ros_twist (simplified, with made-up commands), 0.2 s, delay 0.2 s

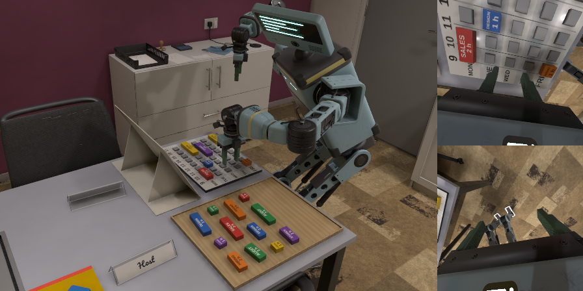R 335 -332 229, 0 1 -100, -35 -94 -1, 110. L 492 241 71, -1 0 -100, -92 -39 1, 48. Base. Camera 839 1611 945, -18 -85 -50, -98 19 4

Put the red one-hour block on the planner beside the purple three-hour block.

right_twist: {linear: {x: 0.000, y: 0.000, z: 0.000}, angular: {x: 0.00, y: 0.00, z: 0.00}}
right_gripper: {position: 0.110}
left_twist: {linear: {x: -0.016, y: 0.236, z: 0.001}, angular: {x: 0.02, y: 0.02, z: -0.05}}
left_gripper: {position: 0.048}
cmd_vel: {linear: {x: 0.000, y: 0.000}, angular: {z: 0.00}}
